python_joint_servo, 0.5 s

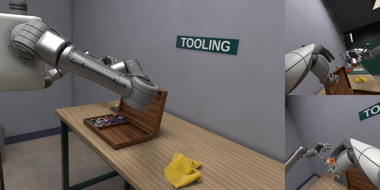R joints 55 40 -56 112 -133 21 -103, 505 139 317, -17 87 -47, 86 36 36, 24, tips 15 29 134, 26 69 136, 6 69 135, -11 47 60. L joints 12 41 12 106 128 -66 -34, 553 263 312, 2 -90 -44, -48 38 -79, 57, tips 13 -14 134, 26 -87 136, 7 -87 136, -11 -43 72. Torso joints 842. Base. Camera 21 -1076 534, 49 84 -26, 87 -49 7
right.servo_j([0.952, 0.694, -0.977, 1.959, -2.325, 0.362, -1.805])
right.gripper.move(0.024)
right.move_thumb(0.015, 0.029, 0.134)
right.move_index(0.026, 0.069, 0.136)
right.move_middle(0.006, 0.069, 0.135)
right.move_ring(-0.011, 0.047, 0.060)
left.servo_j([0.216, 0.724, 0.216, 1.852, 2.228, -1.154, -0.585])
left.gripper.move(0.057)
left.move_thumb(0.013, -0.014, 0.134)
left.move_index(0.026, -0.087, 0.136)
left.move_middle(0.007, -0.087, 0.136)
left.move_ring(-0.011, -0.043, 0.072)
torso.move(0.842)
base.move(0.000, 0.000, 0.000)

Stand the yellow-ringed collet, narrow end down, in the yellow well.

right.servo_j([1.220, 0.708, -1.286, 1.876, -2.213, 0.388, -1.983])
right.gripper.move(0.009)
right.move_thumb(0.017, 0.051, 0.127)
right.move_index(0.024, 0.057, 0.132)
right.move_middle(0.007, 0.060, 0.132)
right.move_ring(-0.011, 0.046, 0.061)
left.servo_j([0.262, 0.825, 0.049, 1.776, 1.945, -1.159, -0.612])
